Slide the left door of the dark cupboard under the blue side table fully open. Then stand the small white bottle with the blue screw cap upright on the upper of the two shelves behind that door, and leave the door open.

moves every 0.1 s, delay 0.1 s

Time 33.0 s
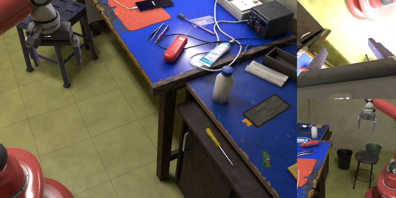C548 R433652425500600500400500498110e364638398

hold
R502503500501501500500
R506508500502502499494
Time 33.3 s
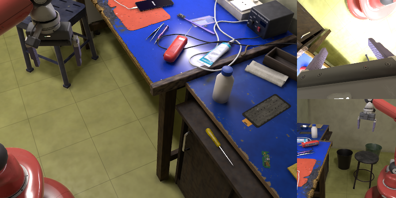C548 R433652425500600500400500498110e364638398

R514517500505505497500
R523526500507508495493
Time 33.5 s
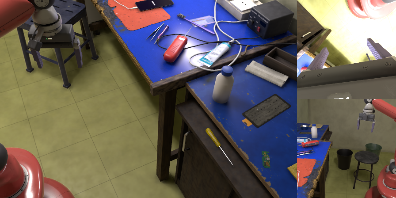C548 R435654425501600502400501500104e363638398

R529534500509510494500
R533540501511511493494
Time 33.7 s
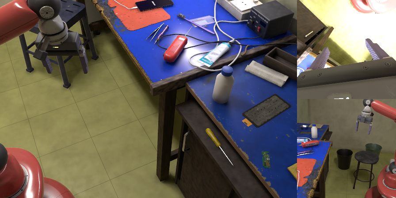C548 R442663425507599509401506509098e361638397

R535542501512512493500
R537542500512513493494
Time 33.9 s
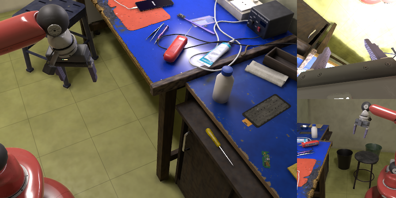C548 R447670425511598515402509515092e361638397

R537542500512513492500
R536542500512513492494
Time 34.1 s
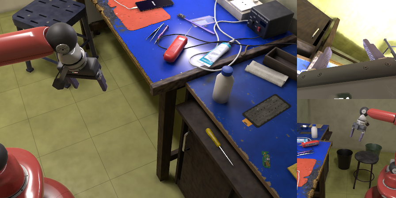C548 R455678425518596522404512526086e361638397

R536542500512513492500
R536542500512512492495
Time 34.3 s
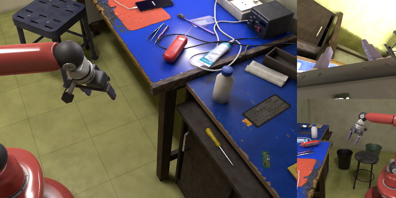C548 R465690425527591530409515538080e363638396

R536541499512512492500
R536541499512512492495
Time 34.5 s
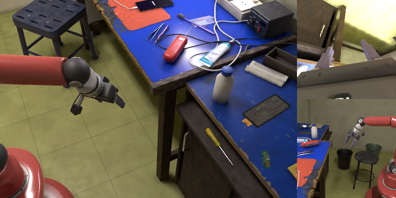C548 R472699425535587535413516547075e366638396

R537541500512513492500
R537542500512513493495
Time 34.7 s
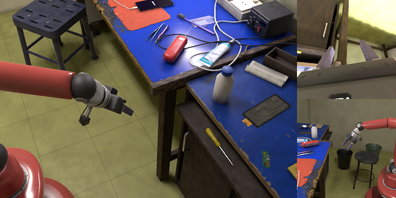C548 R478705425541583538417516554070e368638396

R537541499512512493500
R536541499512512492495
